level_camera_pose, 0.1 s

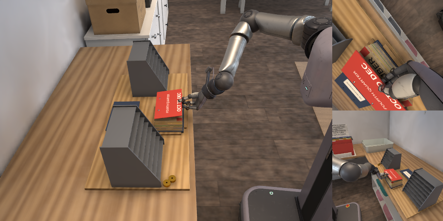R 20 701 901, -99 10 8, 11 99 7, 0, tips 13 35 104, 19 45 105, 4 44 104, -8 32 49. Base. Camera 1561, -4 64 77, 100 6 0
R505675475401510508511599507000t500500500i500500500m500500500r500500500 B500500500

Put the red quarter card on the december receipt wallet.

R505675475401515508515599506000t503521490i499491495m501493497
